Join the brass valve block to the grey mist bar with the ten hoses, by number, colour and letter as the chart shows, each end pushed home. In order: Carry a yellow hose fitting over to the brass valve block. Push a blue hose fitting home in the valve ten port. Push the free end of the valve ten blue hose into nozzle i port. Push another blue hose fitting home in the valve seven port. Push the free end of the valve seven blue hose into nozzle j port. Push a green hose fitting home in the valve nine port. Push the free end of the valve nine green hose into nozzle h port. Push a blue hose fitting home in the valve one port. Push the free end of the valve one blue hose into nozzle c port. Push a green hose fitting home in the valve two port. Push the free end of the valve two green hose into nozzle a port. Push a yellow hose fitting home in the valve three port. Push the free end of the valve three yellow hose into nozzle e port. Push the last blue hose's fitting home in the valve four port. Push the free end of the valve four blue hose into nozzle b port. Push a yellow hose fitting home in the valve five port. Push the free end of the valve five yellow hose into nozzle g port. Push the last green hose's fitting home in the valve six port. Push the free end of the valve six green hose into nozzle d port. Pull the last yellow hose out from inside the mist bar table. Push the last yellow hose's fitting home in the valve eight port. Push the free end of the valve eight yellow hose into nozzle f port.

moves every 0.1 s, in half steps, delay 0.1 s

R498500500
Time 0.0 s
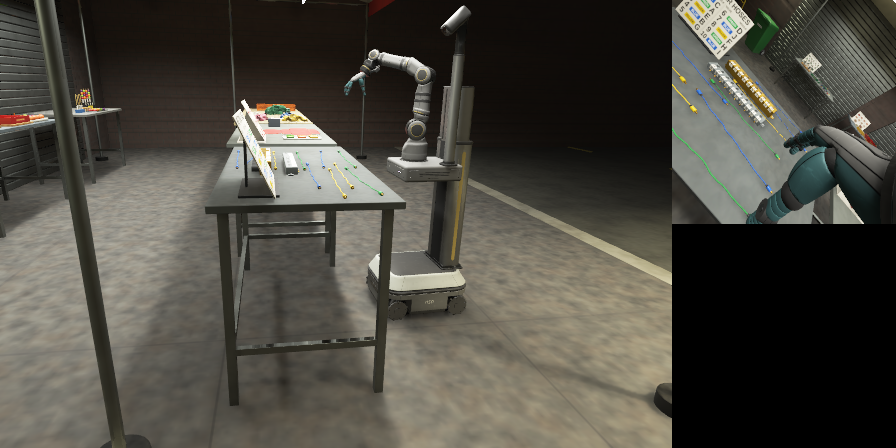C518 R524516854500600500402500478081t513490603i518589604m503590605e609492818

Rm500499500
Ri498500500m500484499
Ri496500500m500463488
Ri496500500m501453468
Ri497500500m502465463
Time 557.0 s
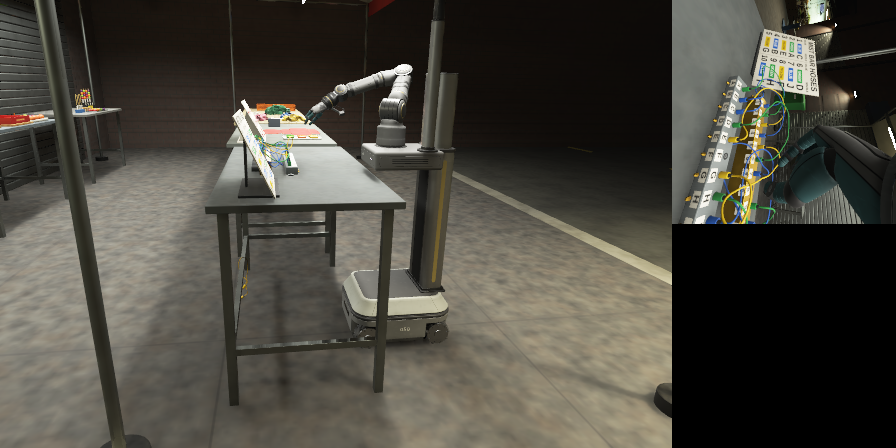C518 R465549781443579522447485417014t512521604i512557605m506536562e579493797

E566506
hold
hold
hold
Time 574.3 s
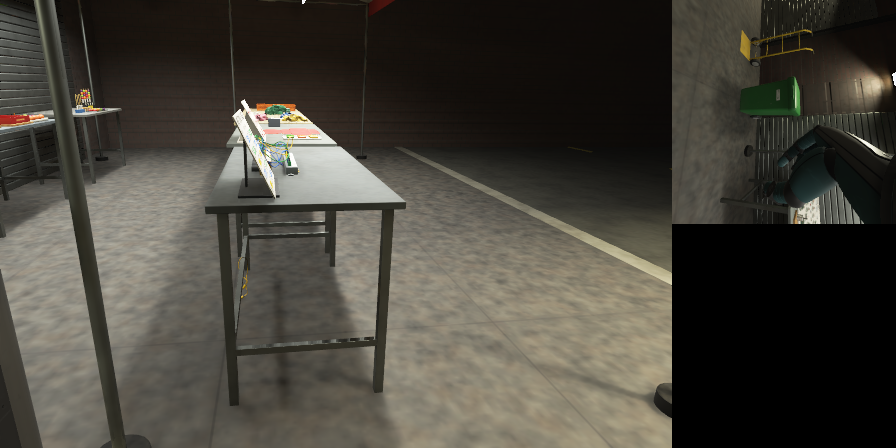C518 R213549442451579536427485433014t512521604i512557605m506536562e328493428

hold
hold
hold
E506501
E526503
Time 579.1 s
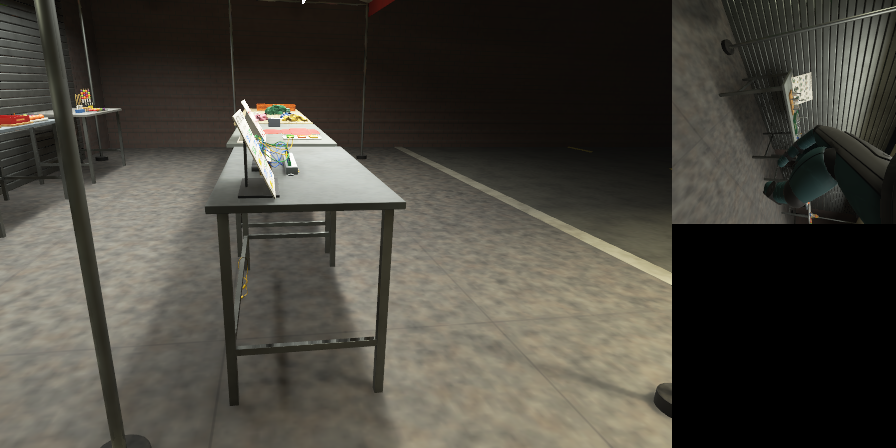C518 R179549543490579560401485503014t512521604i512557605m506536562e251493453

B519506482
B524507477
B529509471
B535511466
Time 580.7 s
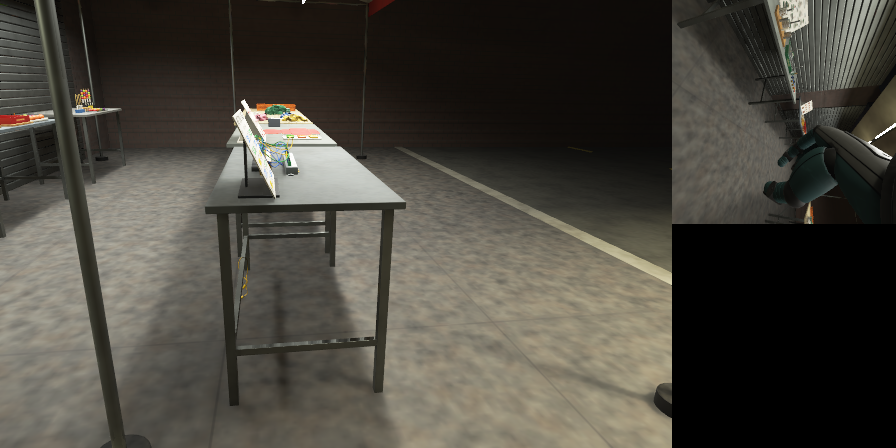C518 R182549596519579558414485549014t512521604i512557605m506536562e205493484

B577520427
B578520426
B578520425
B578521425
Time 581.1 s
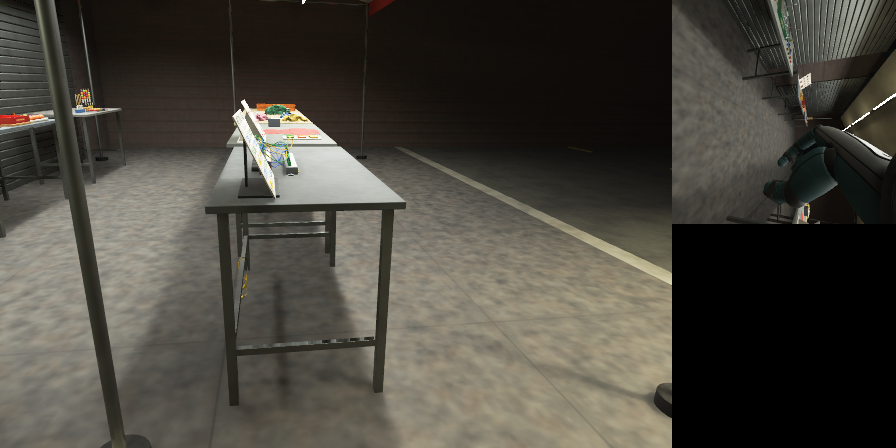C518 R191549617531579553426485565014t512521604i512557605m506536562e190493503

B578521425
B578520426
B577520427
B575519428
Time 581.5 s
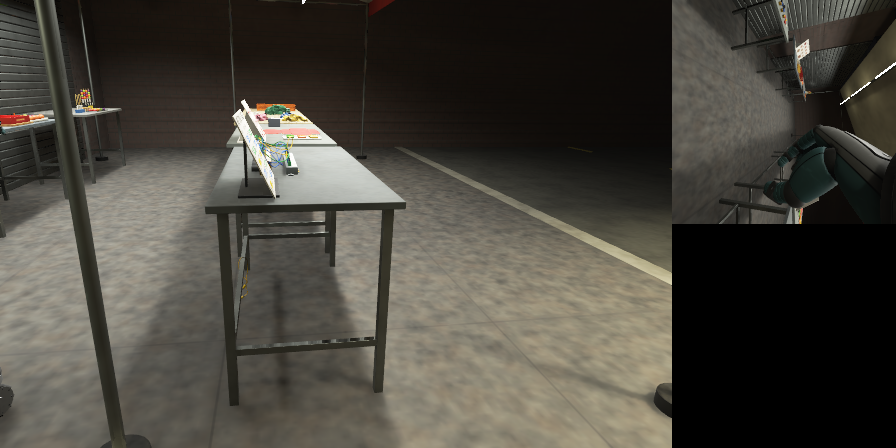C518 R205549637541579546441485579014t512521604i512557605m506536562e180493524

B574519429
B572519431
B570519433
B567518436
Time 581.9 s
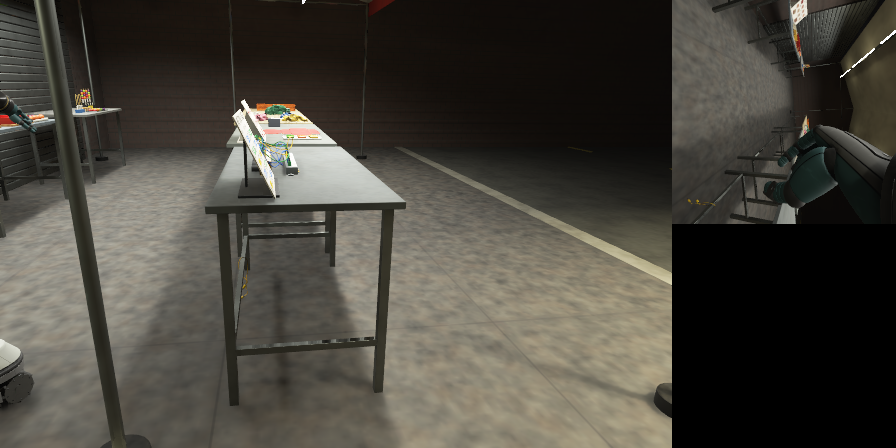C518 R222549652549579537458485589014t512521604i512557605m506536562e175493547

B564517439
B560517442
B557516445
B554515448
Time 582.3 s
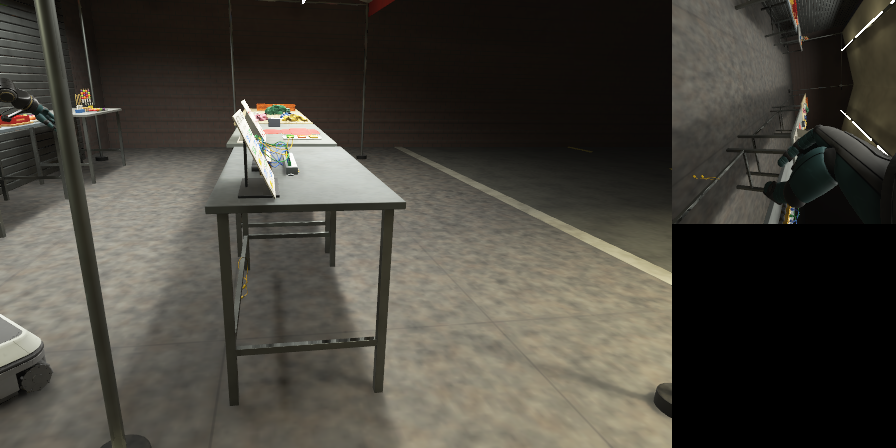C518 R238549662555579527474485595014t512521604i512557605m506536562e174493567

B550514452
B545513456
B540512461
B536511466
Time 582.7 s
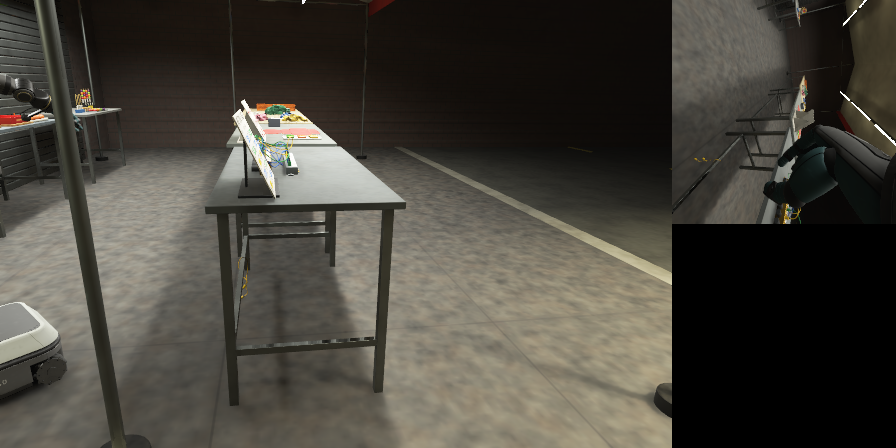C518 R252549669558579520488485598014t512521604i512557605m506536562e175493583

B531509470
B526508475
B521507480
B516505485
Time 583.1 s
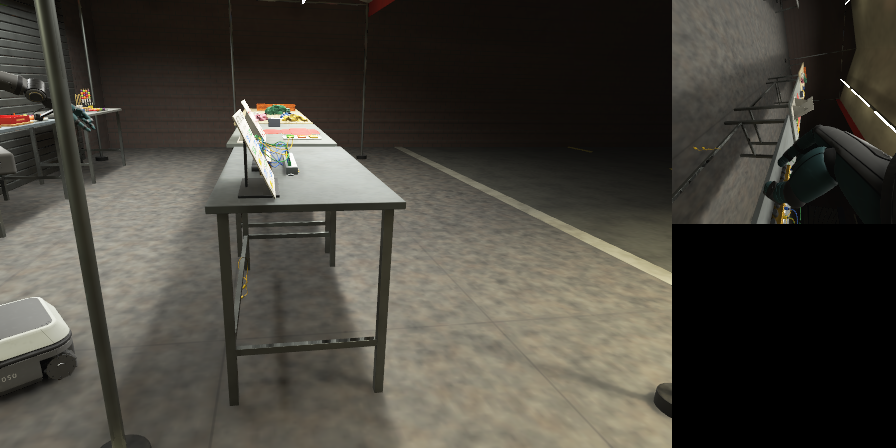C518 R261549671559579515495485599014t512521604i512557605m506536562e178493593

B510503489
B505502494
hold
hold
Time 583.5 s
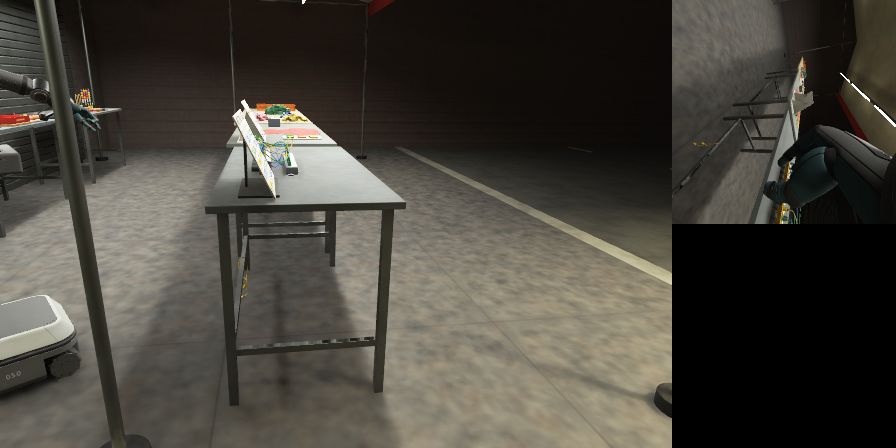C518 R265549672560579512499485599014t512521604i512557605m506536562e179493596

hold
hold
R501502502
R501508502e500508500
R501516502e500516500
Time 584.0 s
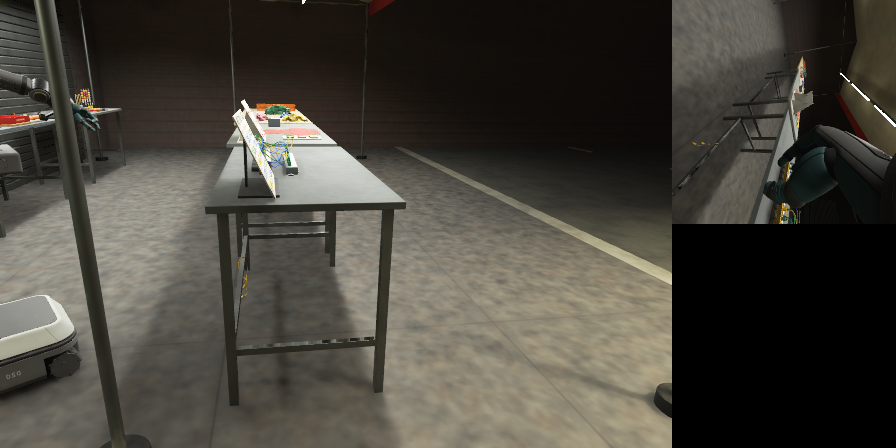C518 R265549672560579512499485599014t512521604i512557605m506536562e179493596

R501524502e500526500
R501532502e500534500
R501542502e500542500
R501552502e500550500
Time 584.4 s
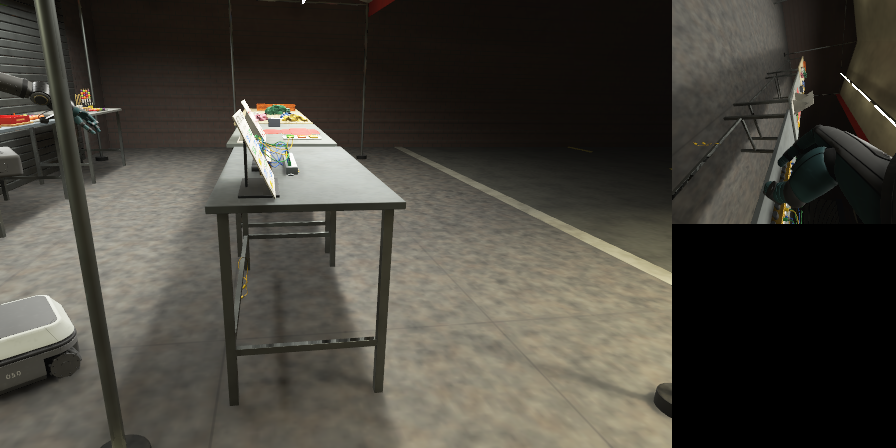C518 R265552672560579512499485599014t512521604i512557605m506536562e179496596

R501560502e502556499
R501568502e503560497
R500566500e503560497
R500562500e502558499
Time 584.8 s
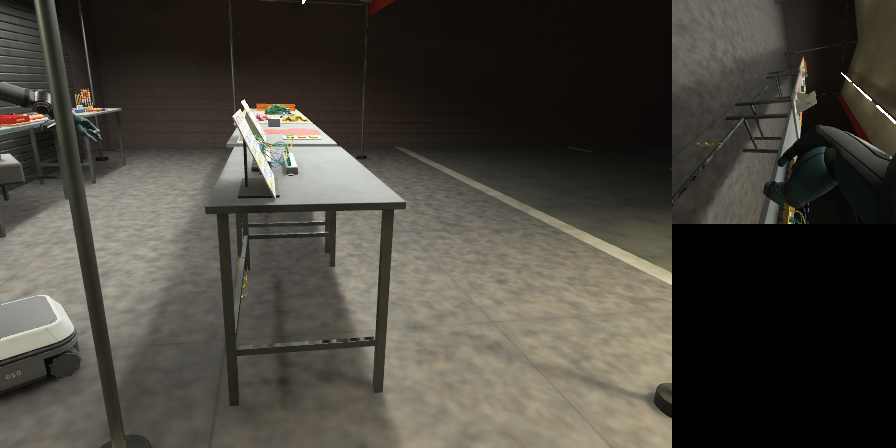C518 R265559672560579512499485599014t512521604i512557605m506536562e179504596

R501558502e500556500
R501556502e498556501
R501556502e498558501
R501558502e498560501
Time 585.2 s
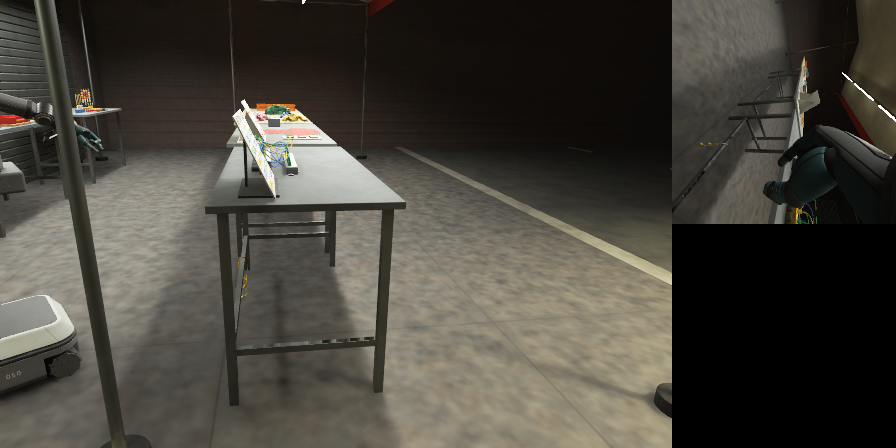C518 R265569672560579513499485599014t512521604i512557605m506536562e179513596

R501562502e500562500
R501562502e500562500
R501562502e500562500
R500562500e500562500
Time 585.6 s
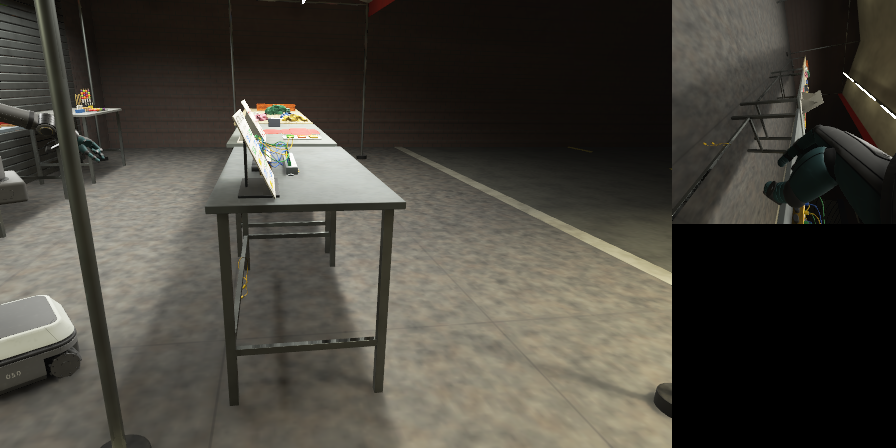C518 R265580672560579512499485599014t512521604i512557605m506536562e179522596

R500560500e500562500
R500562500e502562499
R501556502e500558500
R501560502e500558500
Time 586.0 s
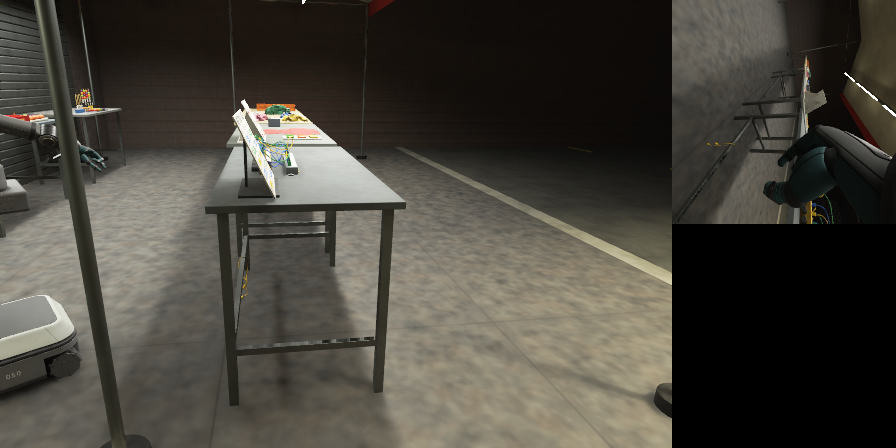C518 R265588672560579513499485599014t512521604i512557605m506536562e179531596

R501558502e500558500
R501558502e500558500
R501556502e500558500
R501556502e500558500
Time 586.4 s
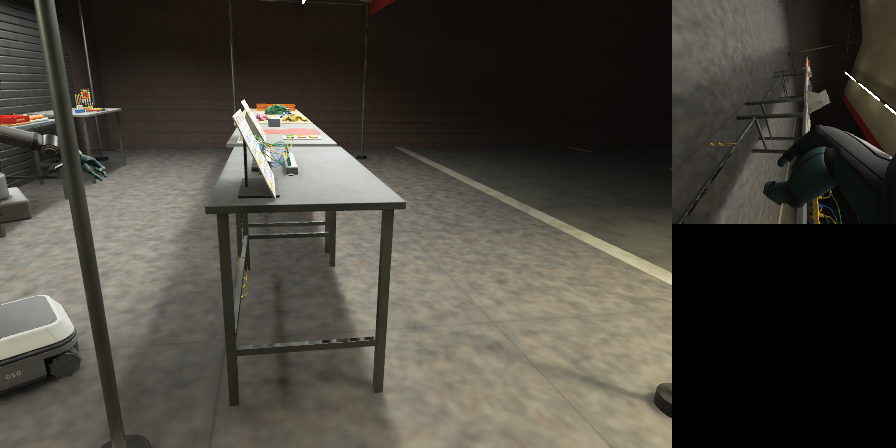C518 R265598672560579512499485599014t512521604i512557605m506536562e179540596

R500560500e500558500
R500560500e500558500
R500558500e500558500
R501556502e500556500
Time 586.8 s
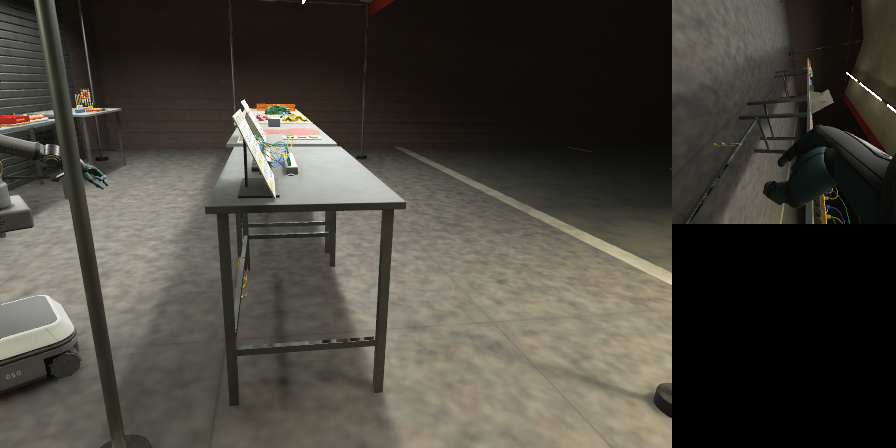C518 R265606672560579512499485599014t512521604i512557605m506536562e179549596

R501554502e500556500
R501556502e500556500
R501558502e500556500
R501556502e500556500
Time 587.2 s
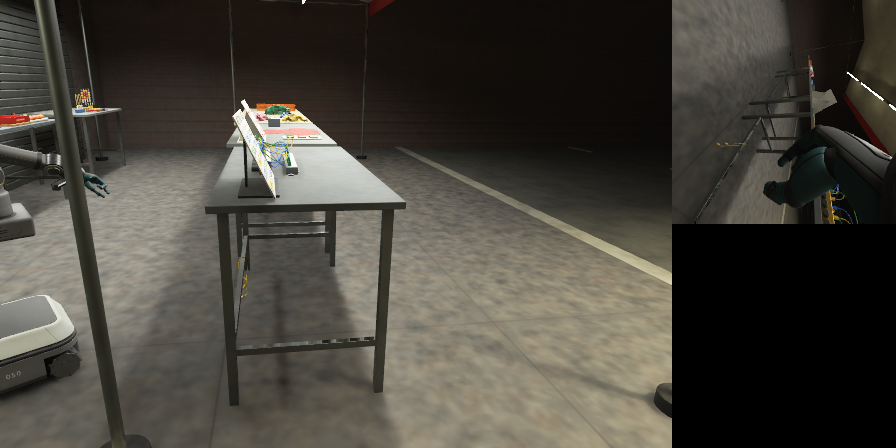C518 R265615672560579512499485599014t512521604i512557605m506536562e179558596

R500556500e500556500
R500556500e500556500
R502556499e500556500
R501556502e500556500
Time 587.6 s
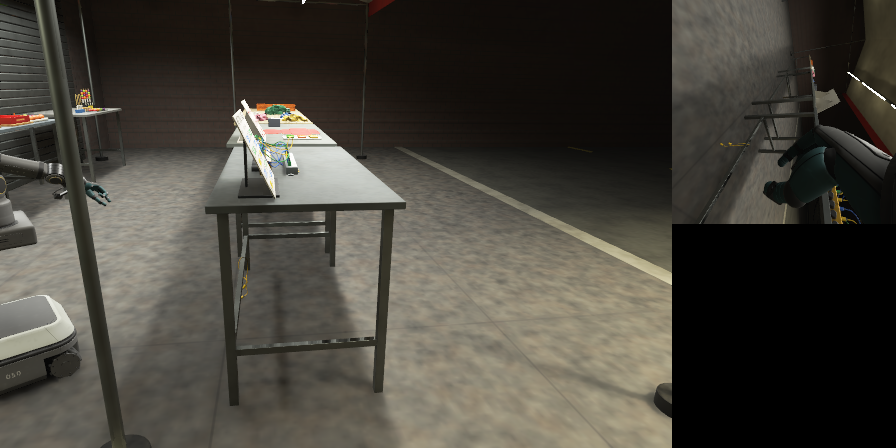C518 R265624672560579512499485599014t512521604i512557605m506536562e179566596

R501556502e500556500
R501556502e500556500
R500556500e498556501
R500556500e498558501
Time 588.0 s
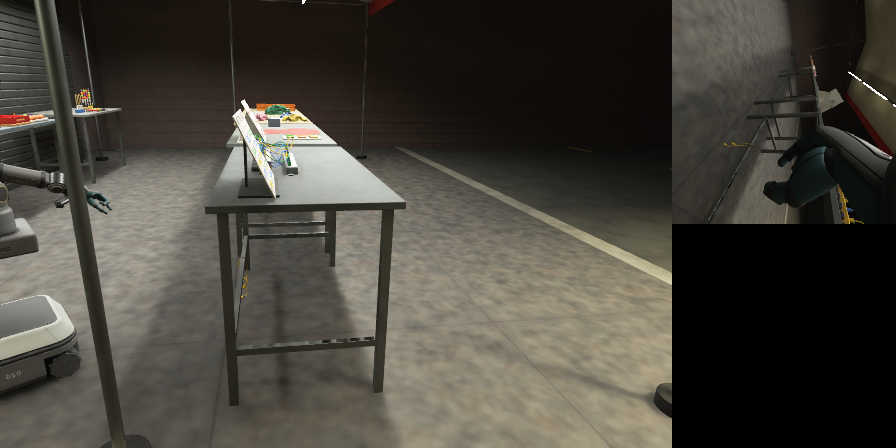C518 R265631672560579512499485599014t512521604i512557605m506536562e179575596

R500556500e498558501
R501552502e498558501
R501546502e497554503
R501538502e497546503
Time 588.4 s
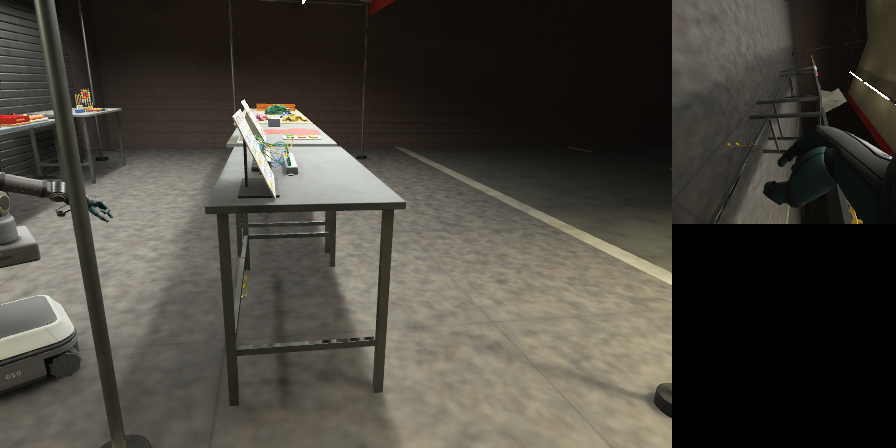C518 R265641672560579513499485599014t512521604i512557605m506536562e179584596

R500528500e498534501
R502518499e500520500
hold
hold
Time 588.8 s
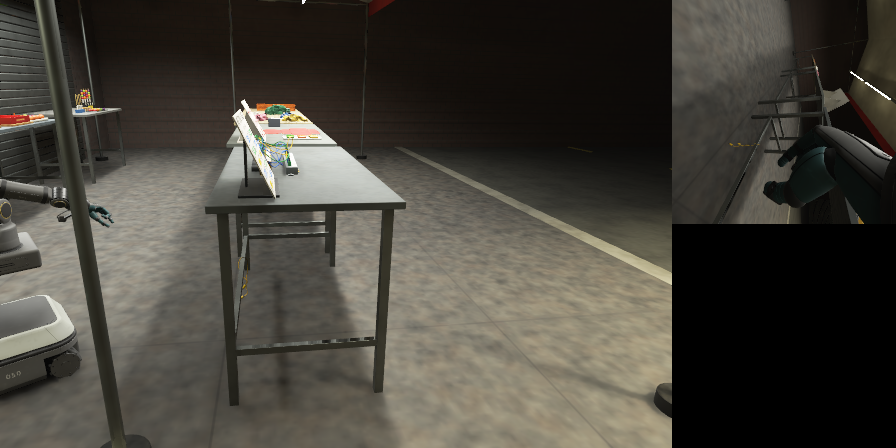C518 R265646672560579512499485599014t512521604i512557605m506536562e178590596

hold
hold
R501504502
R501512502e500510500
R501524502e500524500
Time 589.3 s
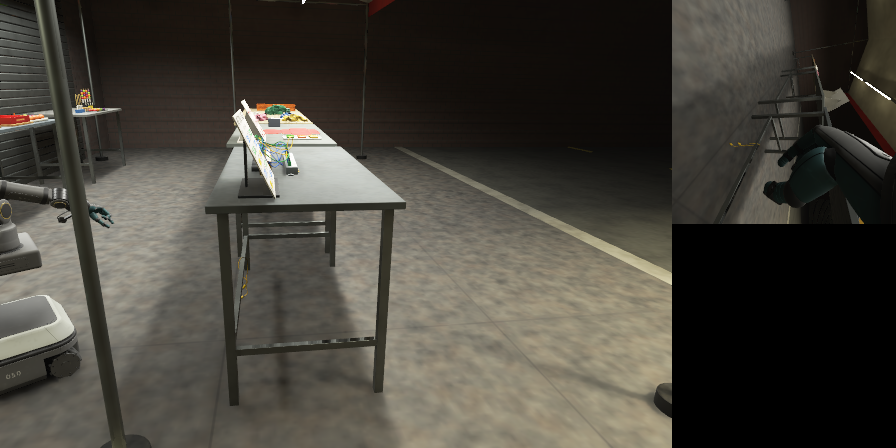C518 R265646672560579512499485599014t512521604i512557605m506536562e178590596

R500540500e500540500
R500554500e500552500
R500566500e503560497
R501566502e503560497
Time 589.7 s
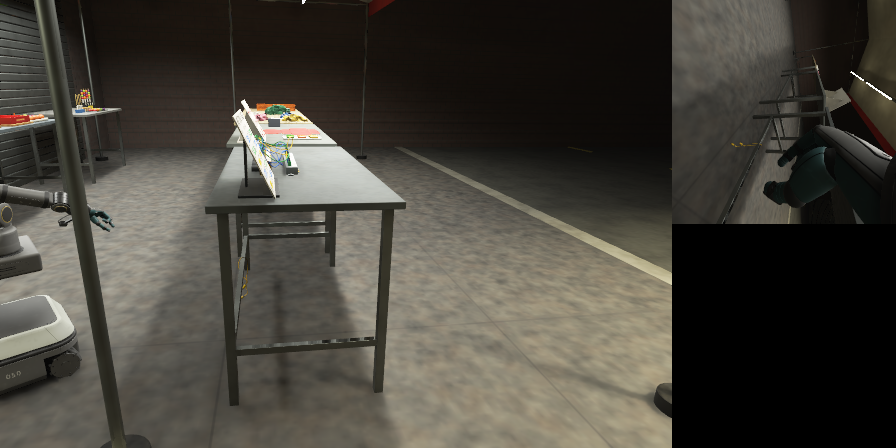C518 R265651672560579512499485599014t512521604i512557605m506536562e179595596

R501564502e502558499
R501560502e500558500
R498562501e500560500
R500560500e500560500
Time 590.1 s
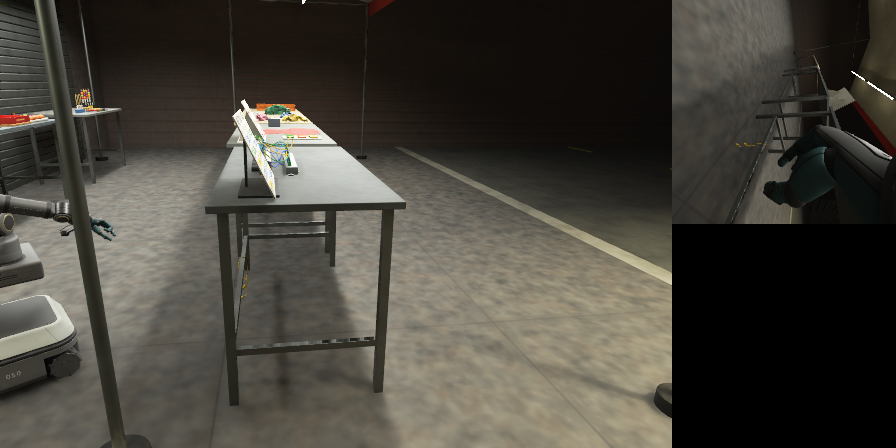C518 R265661672560579513500485599014t512521604i512557605m506536562e179604596

R500560500e500560500
R501558502e500560500
R501558502e500560500
R501558502e500560500
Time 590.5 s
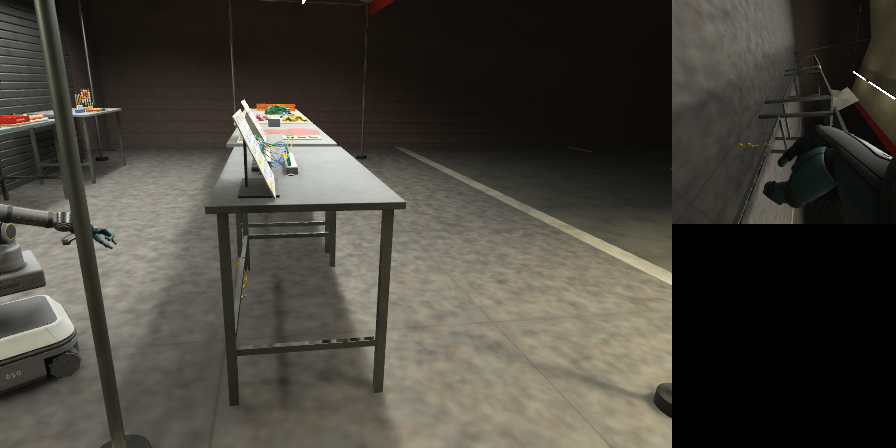C518 R265671672560579512499485599014t512521604i512557605m506536562e179613596

R500560500e500560500
R500560500e500558500
R500560500e500558500
R500558500e500558500
